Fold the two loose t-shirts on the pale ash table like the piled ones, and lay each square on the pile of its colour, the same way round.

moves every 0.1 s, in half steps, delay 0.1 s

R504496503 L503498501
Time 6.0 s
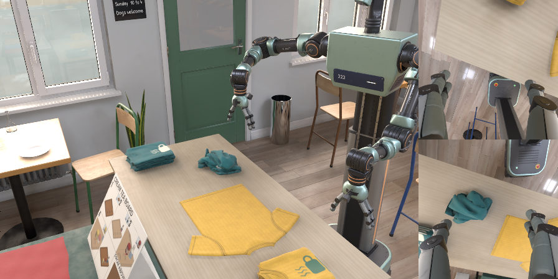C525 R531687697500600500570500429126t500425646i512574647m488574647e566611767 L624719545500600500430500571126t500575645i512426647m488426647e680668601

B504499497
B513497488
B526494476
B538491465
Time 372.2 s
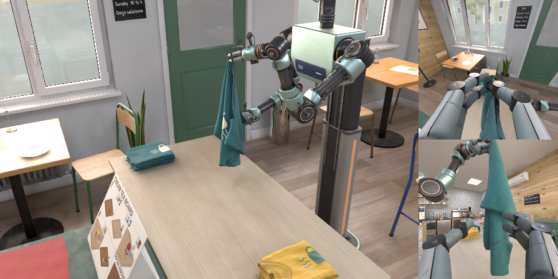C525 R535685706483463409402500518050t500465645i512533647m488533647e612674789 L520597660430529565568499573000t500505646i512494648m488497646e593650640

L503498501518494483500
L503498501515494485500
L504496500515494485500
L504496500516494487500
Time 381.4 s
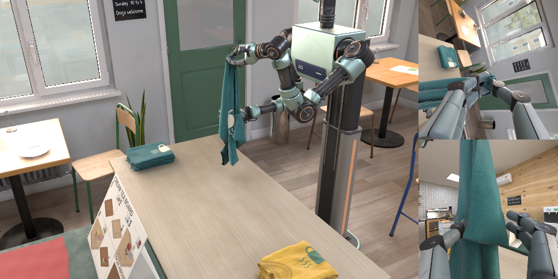C525 R518668676463466414408500539062t500460645i512539647m488539647e612678759 L520597660430529566510413549000t500505646i512494648m488498646e593650640

R506498506t500505500i500495500m500495500
R506498506t500503500i500497500m500497500
R506498506t500510498i500491499m500490499
R506498506t500519495i500485497m500484497
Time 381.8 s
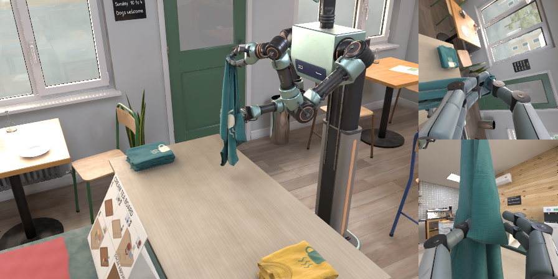C525 R519668677463466414408500539047t500469645i512533646m488533646e612678760 L520597660430529565510413549000t500505646i512494648m488498646e593650640

R506498506t500522493i500482496m500482496
R505498504t500516495i500486497m500486497
R505498504t500506499i500493499m500493499
R506498506t500498503i500498501m500498501
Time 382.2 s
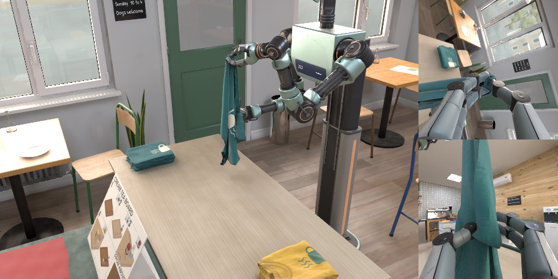C525 R519668678463466414408500539006t500491639i512515643m488514643e613678761 L520597660430529565510413549000t500505646i512494648m488498646e593650640

R506498506t500496504i500501502m500501502
R506498506t500495504i500503502m500503502
R506498506t500492504i500506503m500505503
R507498505t500493503i500504502
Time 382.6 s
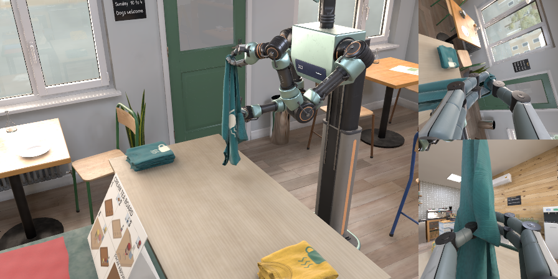C525 R520668679463466414408500539012t500487643i512515645m488515645e614678762 L520597660430529565510413549000t500505646i512494648m488498646e593650640

R506498503t500497502i500500502m500500502
R507498501t500504499i500497499m500497499
R507498501t500512496i500492498m500491497
R509498500t500520491i500486494m500485494
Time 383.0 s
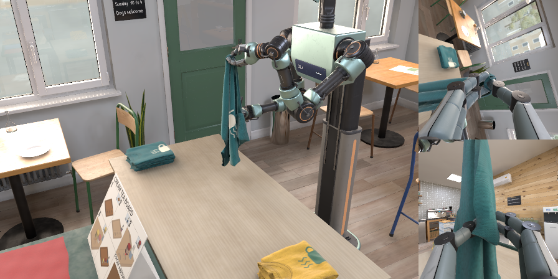C525 R521668679463466414408500540015t500484645i512517646m488516646e615678763 L520597660430529565510413549000t500505646i512494648m488498646e593650640

R508498498t500520490i500484494m500484494
R510498497t500515493i500487495m500487495
R508498498t500513494i500489496
R509498500i500489496m500488496
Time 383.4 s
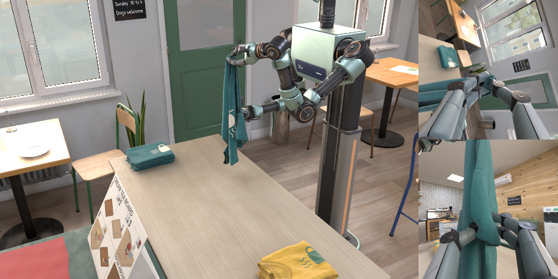C525 R522668679463466414408500540000t500495641i512509644m488508644e616678762 L520597660430529565510413549000t500505646i512494648m488498646e593650640

R508498498t500513493i500488495m500488495
R506498499t500514493i500487495m500487495
Rm500487494
hold
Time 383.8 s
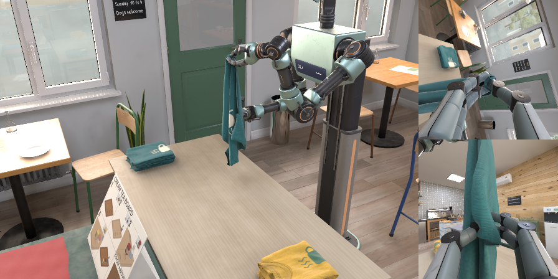C525 R523668678463466414408500540000t500496641i512509644m488508645e617677761 L520597660430529565510413549000t500505646i512494648m488498646e593650640

Rt500515492i500487494m500486494
Ri500486494
hold
hold
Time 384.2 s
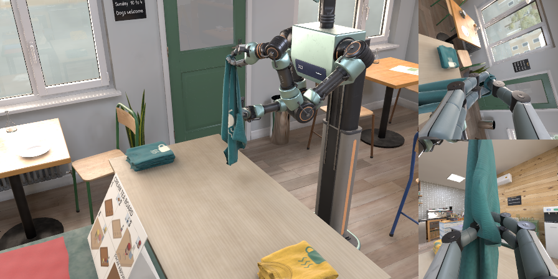C525 R523668678463466414408500539000t500496642i512509645m488508645e617677761 L520597660430529565510413549000t500505646i512494648m488498646e593650640

Rm500485493
Rt500516491
hold
hold
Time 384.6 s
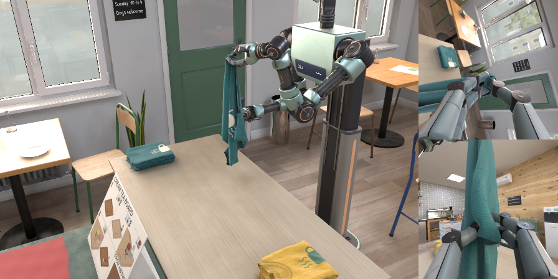C525 R523668678463466414408500539000t500496642i512508645m488508645e617677761 L520597660430529565510413549000t500505646i512494648m488498646e593650640

hold
hold
Ri500485493
hold
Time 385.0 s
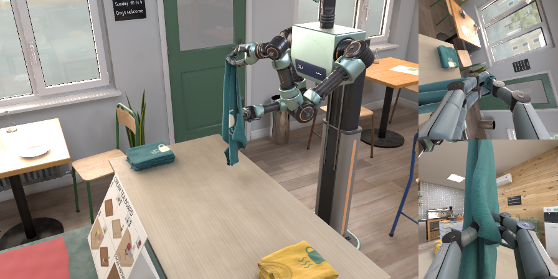C525 R523668678463466414408500539000t500496642i512508645m488508645e617677761 L520597660430529565510413549000t500505646i512494648m488498646e593650640

hold
hold
hold
hold
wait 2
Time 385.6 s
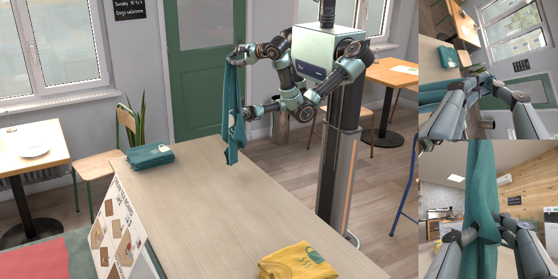C525 R523668678463466414408500539000t500496642i512508645m488508645e617677761 L520597660430529565510413549000t500505646i512494648m488498646e593650640

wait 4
R495498507500502500500t500514492i500487494m500486494
R487498514500506500500t500506497i500493497m500493497
R486498516500506500500t500492502i500504500m500505500
R491498514500506500500t500488503i500507501m500507501
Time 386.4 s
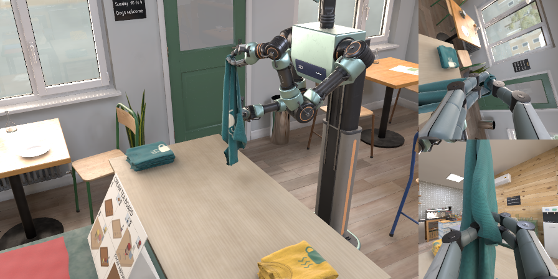C525 R521668680461466415409500542000t500495642i512509645m488508645e616678763 L520597660430529566510413549000t500505646i512494648m488498646e593650640

R494498510500506500500t500482504i500513502m500513502
R496498509500506500500t500490503i500507502m500507502
R496498509501506502500t500491501i500509501m500509501
R494498510500506500500t500497500i500504500m500504500
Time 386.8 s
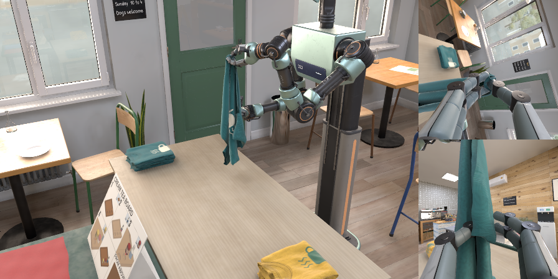C525 R519668682457466416411500545021t500480646i512518647m488518647e616678764 L520597660430529565510413549000t500505646i512494648m488498646e593650640

R494498510500506500500t500494500i500506500m500507500
R494498510500506500500t500497500i500503500m500503500
R497498511t500494500i500505500m500506500
R497498511500504500500t500497500i500503500m500503500
